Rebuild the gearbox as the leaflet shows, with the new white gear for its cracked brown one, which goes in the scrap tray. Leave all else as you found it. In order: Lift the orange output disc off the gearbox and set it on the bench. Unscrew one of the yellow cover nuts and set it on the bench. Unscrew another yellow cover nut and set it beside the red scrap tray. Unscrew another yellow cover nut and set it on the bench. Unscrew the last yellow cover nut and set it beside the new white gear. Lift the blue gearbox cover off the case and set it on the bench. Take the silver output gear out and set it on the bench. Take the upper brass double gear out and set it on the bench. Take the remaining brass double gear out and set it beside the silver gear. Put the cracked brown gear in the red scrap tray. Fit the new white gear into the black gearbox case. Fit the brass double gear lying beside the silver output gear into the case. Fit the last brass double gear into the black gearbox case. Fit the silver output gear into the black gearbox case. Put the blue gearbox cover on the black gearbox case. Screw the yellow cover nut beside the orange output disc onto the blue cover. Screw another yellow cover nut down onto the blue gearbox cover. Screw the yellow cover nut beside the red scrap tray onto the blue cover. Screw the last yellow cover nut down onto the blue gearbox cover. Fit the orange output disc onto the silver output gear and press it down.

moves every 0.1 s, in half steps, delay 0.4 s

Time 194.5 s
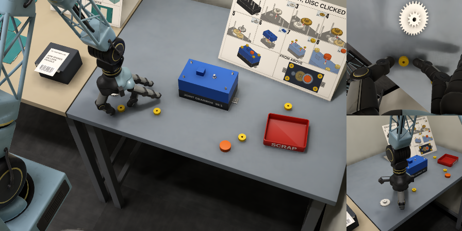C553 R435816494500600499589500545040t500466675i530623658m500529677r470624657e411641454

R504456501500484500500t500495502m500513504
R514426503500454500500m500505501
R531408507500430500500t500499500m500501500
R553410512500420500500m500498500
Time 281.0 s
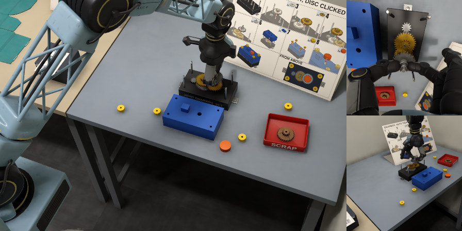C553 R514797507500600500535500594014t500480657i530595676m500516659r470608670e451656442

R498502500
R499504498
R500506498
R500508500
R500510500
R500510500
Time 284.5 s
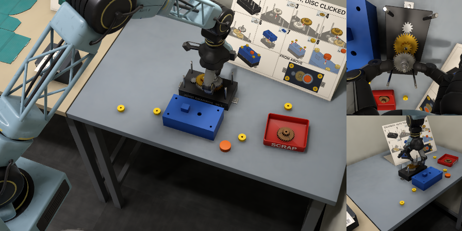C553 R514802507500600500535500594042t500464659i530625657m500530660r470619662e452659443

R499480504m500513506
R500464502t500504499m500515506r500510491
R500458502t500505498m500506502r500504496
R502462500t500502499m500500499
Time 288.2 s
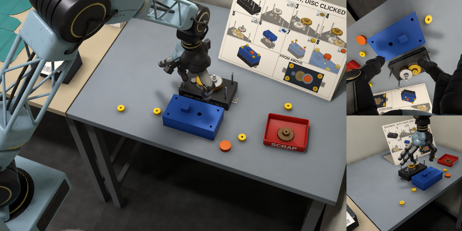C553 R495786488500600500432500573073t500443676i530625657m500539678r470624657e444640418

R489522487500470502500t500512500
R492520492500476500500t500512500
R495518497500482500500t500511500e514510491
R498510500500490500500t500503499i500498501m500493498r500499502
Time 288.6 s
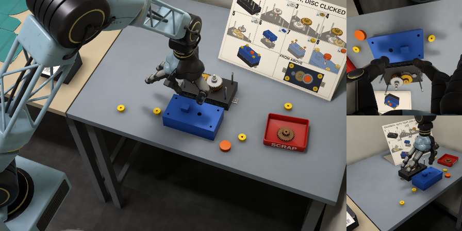C553 R491790484500600500414500551052t500455676i530625657m500530678r470624657e445640414

Rt500501500i500499500m500499500r500501500
Rt500502500i500500499m500501500
Rt500504500i500501500m500497500r500499501
R500506500t500501500i500502499m500502500r500499500
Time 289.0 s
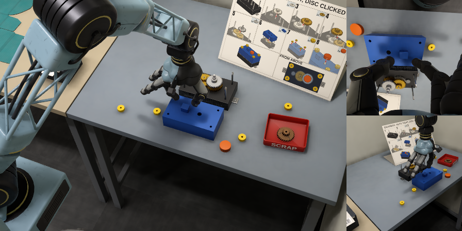C553 R489794483500600500408500538040t500466676i530625657m500529678r470624657e447641413

R498528500m500501500
R498546500t500501500m500503501r500503497
R500544500r500503497
R500528500t500502500r500503497
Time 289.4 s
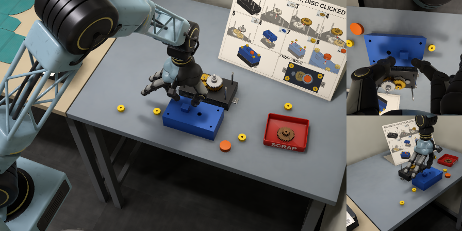C553 R490794482500600500408500538034t500468676i530626656m500525677r470623659e448642413

R498512500r500503497
Rr500503497
Rr500503497
hold
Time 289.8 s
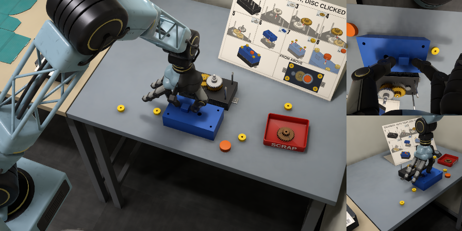C553 R489802482500600500408500538037t500468676i530624658m500529678r470620661e451646416

Rt500501500i500501499m500498500r500506495
Rt500504500m500495500
hold
Rt500504500m500495500
Rt500504500m500495500
Rt500504500m500495500
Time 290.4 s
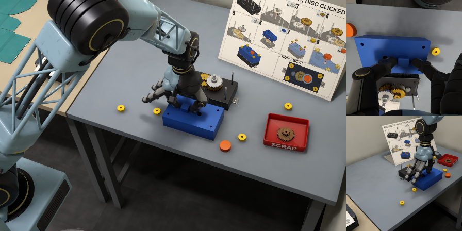C553 R489803482500600500408500538035t500469676i530623658m500528678r470620661e452646416

Rt500499500m500495500
Rm500499500
Rt500509497i500500499m500487495r500498501
Rt500519494i500497503m500475489r500495504
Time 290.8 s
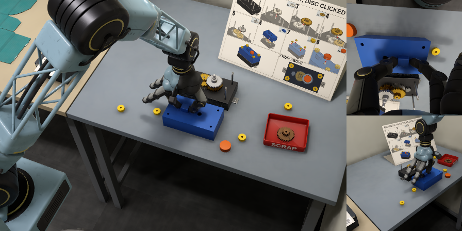C553 R489803482500600500408500538027t500473676i530623659m500523678r470624657e452646416

Rt500525490i500493506m500466482r500492507
Rt500523491i500492506m500467483r500492506
Ri500492506m500466483r500492506
Ri500493505r500492506
Ri500493505r500492505
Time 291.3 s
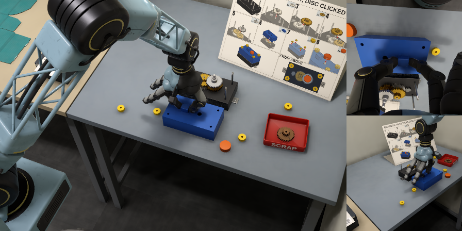C553 R489803482500600500408500538021t500475675i530620661m500519677r470622659e451646416

R500496500i500494504r500492505
R500486500r500492505
R500470500i500499500r500492505
R501444502i500499500r500492504
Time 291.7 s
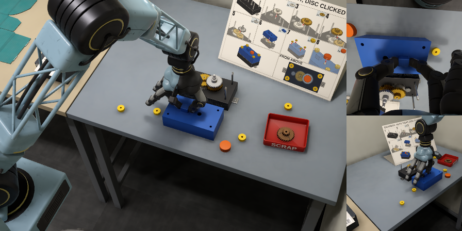C553 R489803482500600500408500538020t500476675i530611668m500519677r470612667e451646416

R503420507i500498501r500496502
R507402516i500495503r500498501
R512396527i500494503r500497501
R521398542
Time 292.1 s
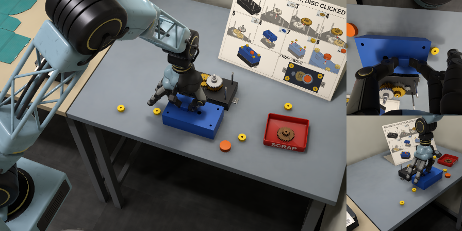C553 R489799482500600500408500538020t500476675i530606671m500519677r470602673e449643414

R528408558
R534426574i500497501r500498501
R540448585500502500500
R543482590i500497501
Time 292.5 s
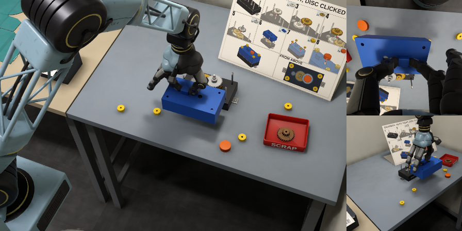C553 R491781486500600500408500538020t500476675i530602674m500519677r470599675e442637410

R538520583
R523574551
R507606516
R500600498e535536518
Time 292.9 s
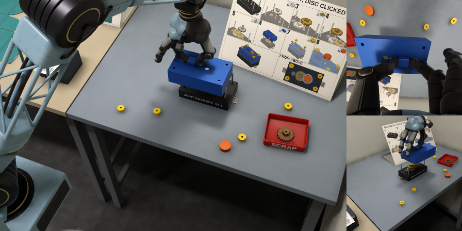C553 R499764503500600500408500539020t500476675i530597675m500519677r470595676e445641418

R499570498
R499536498
hold
hold
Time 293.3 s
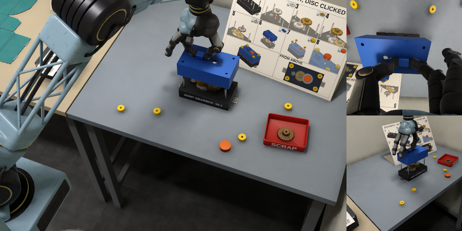C553 R503780512499600500408499539020t500476675i530596676m500519677r470594677e454652426

hold
hold
hold
hold
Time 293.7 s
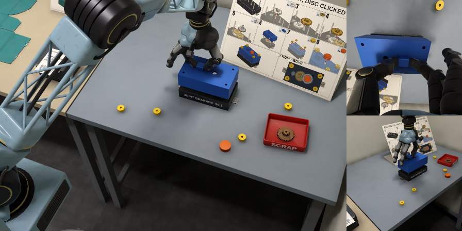C553 R503787512500600500408500539020t500476675i530596676m500519677r470594677e456653427

R498498500
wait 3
R500500500
R500502502
R501504502
R500508500
R500510500
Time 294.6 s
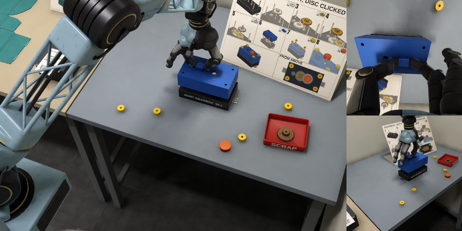C553 R502787512500600500408500539020t500476675i530596676m500519677r470594677e456653427

R500510500
R500508500
R500508498
R500508500
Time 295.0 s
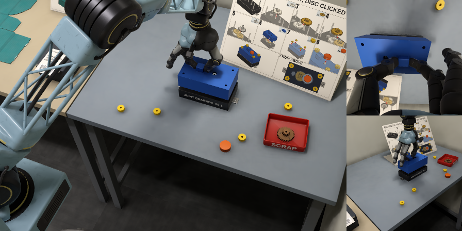C553 R503789512500600500408500539020t500476675i530596676m500519677r470594677e456654428

R500508500
R500508500
R499508498
R498506500
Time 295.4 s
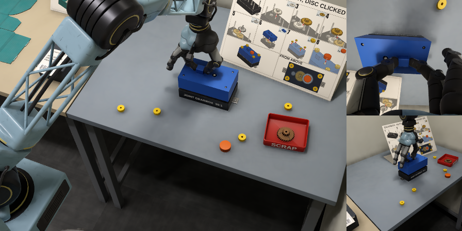C553 R503791512500600500408500539020t500476675i530596676m500519677r470594677e457655428

R500502500
hold
hold
Ri500499500m500468484
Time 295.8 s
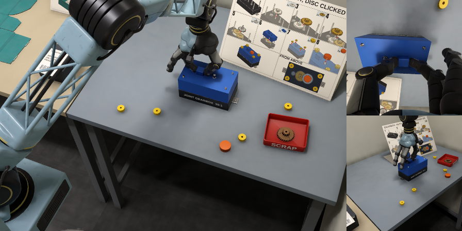C553 R502793512500600500408500539020t500476675i530596676m500519677r470594677e457656429

R500500500t500510497m500484494
Rt500499500i500501500m500499500
Ri500501500m500501500
Rt500499500
hold
Rt500499500m500501500
Rt500494500i500503498m500505500r500504498
Rt500493500i500516491m500509500r500516491
Rt500492500i500519489m500509500r500523486
Rt500493500i500519488r500522486
R500488500i500514490m500504500r500515490
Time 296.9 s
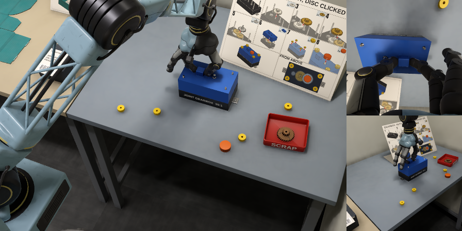C553 R503793512500600500408500539025t500474675i530596676m500521678r470595677e457656429

R500470500t500499500i500511491m500499500r500510492
R500446498t500509498i500504497m500486496r500501499
R500426498t500519495i500494504m500473491r500497502
R514426475t500500501i500503498m500501501r500503497
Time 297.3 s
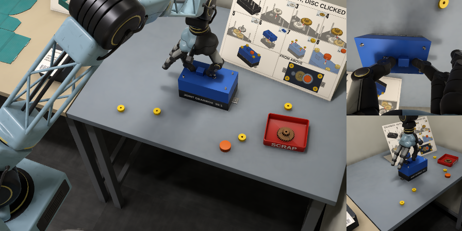C553 R503793512500600500408500539041t500466675i530615665m500530678r470617663e457655429

R537440437t500498502
R557466405t500494503r500506495
R566492392t500497501r500505496
R566512392r500505496
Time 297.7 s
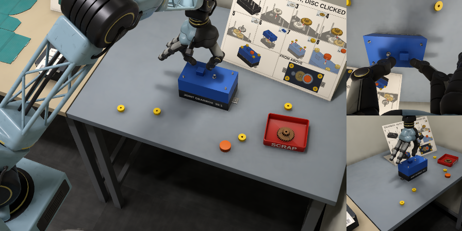C553 R503780511500600501408500539016t500475673i530619662m500514673r470617664e453649424

R566524392
R563540396
R560556401r500502498e538526453
R553574414498500500500
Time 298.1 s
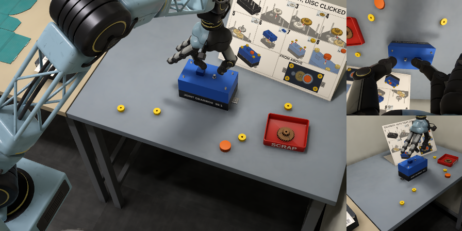C553 R515774491500600501408500539035t500470676i530624658m500528678r470621660e454646411

R544590428
R530594452r500503497
R517590471
R505566489
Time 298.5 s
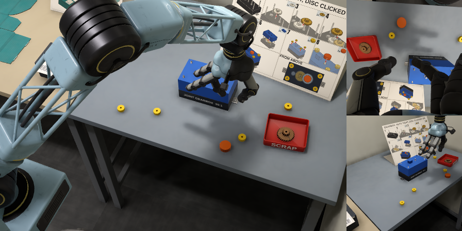C553 R528784470500600500408500539036t500469676i530624658m500528678r470623659e461651401

R500538498
R500516502
hold
hold
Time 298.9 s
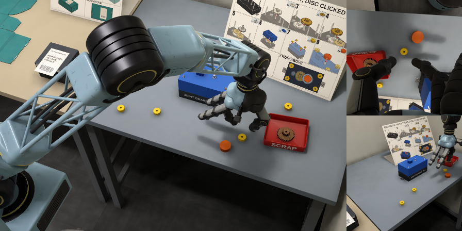C553 R534804460499600500408499539036t500469676i530624658m500528678r470622659e470660401

hold
hold
R500504500
R498524501
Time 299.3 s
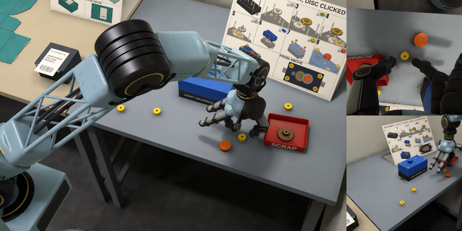C553 R534807460500600500408500539036t500469676i530624658m500528678r470622659e470661401

R497544503
R497544503
R498530501
R500512500
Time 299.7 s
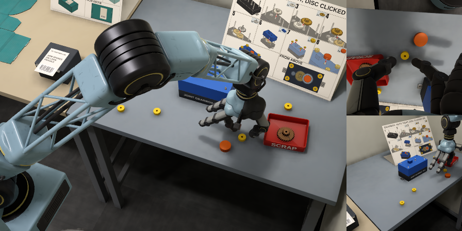C553 R534808460500600500408500539036t500469676i530624658m500528678r470622659e471662402

R500504500
hold
hold
Rt500503500m500497500r500502498
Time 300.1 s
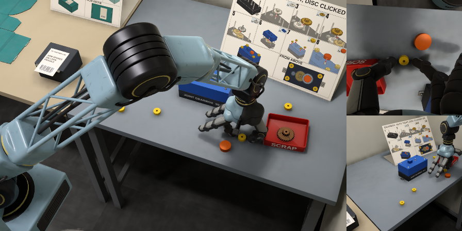C553 R534816461500600500408500539036t500469676i530624658m500528678r470622659e474666404

Rt500505500m500495500
hold
Rt500505500m500495500
Rt500505500m500495500
hold
Rt500504500m500495500
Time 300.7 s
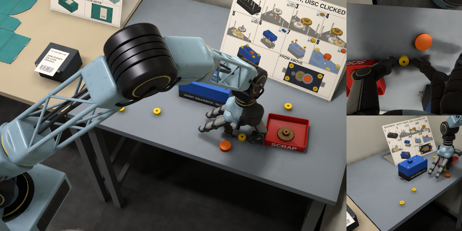C553 R534816461500600500408500539031t500471676i530624658m500526678r470622660e474666404

Rt500501500m500499500
Rt500503499i500499500m500494498r500502498
Rt500507498i500496503m500489496r500498501
Rt500509497i500492506m500486495r500494505
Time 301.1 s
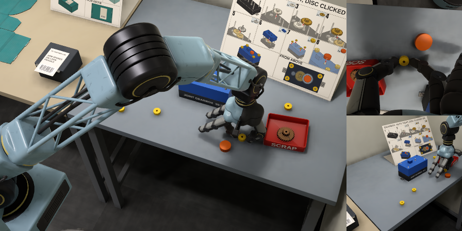C553 R534816461500600500408500539023t500475676i530624658m500521678r470621660e474666404

Ri500493506r500493506
Rt500510497i500495504m500487495r500494504
Ri500497502r500495504
Ri500497502r500495503
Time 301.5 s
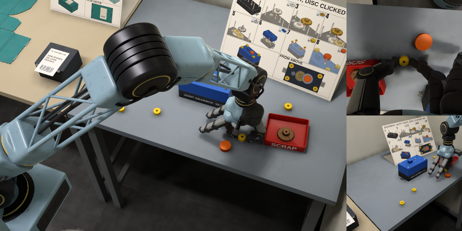C553 R534816461500600500408500539020t500476676i530618663m500519678r470618663e474666404

Rr500494504
Ri500497502
Ri500502498r500506496
Ri500503498r500506496
